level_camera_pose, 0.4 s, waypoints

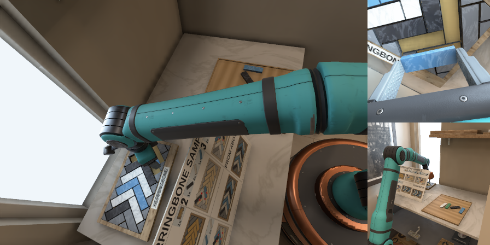R -196 577 190, 0 100 1, -49 0 87, 80. Base. Camera 649, -13 88 47, 99 14 0
R451644297500600501451500587080 B500500500

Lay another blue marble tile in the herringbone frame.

R449650293500600500452500588070
